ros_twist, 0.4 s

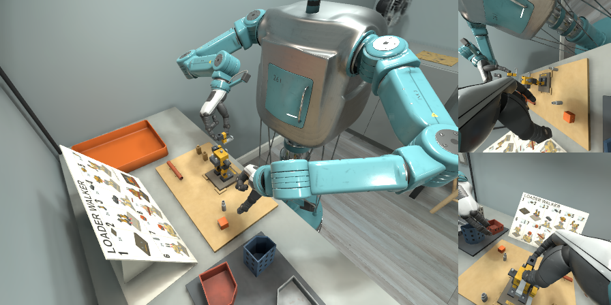R 423 -8 1014, 1 43 -90, 100 -2 1, 16, tips 15 25 124, 15 67 125, 7 45 63. L 509 199 971, 42 -27 -87, 56 83 1, 42, tips 15 -7 124, 15 -85 125, 7 -43 74. Base. Camera 736 489 1465, -42 -61 -67, -80 60 -4

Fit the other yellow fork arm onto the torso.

right_twist: {linear: {x: -0.001, y: 0.082, z: -0.117}, angular: {x: 0.00, y: 0.02, z: 0.02}}
right_gripper: {position: 0.001}
right_thumb: {thumb_x: 0.000, thumb_y: 0.000, thumb_z: 0.000}
right_index: {index_x: 0.000, index_y: 0.000, index_z: 0.000}
right_middle: {middle_x: 0.000, middle_y: 0.000, middle_z: 0.000}
left_twist: {linear: {x: 0.000, y: 0.000, z: 0.000}, angular: {x: 0.00, y: 0.00, z: 0.00}}
left_gripper: {position: 0.042}
left_thumb: {thumb_x: 0.000, thumb_y: 0.000, thumb_z: 0.000}
left_index: {index_x: 0.000, index_y: 0.000, index_z: 0.000}
left_middle: {middle_x: 0.000, middle_y: 0.000, middle_z: 0.000}
cmd_vel: {linear: {x: 0.000, y: 0.000}, angular: {z: 0.000}}
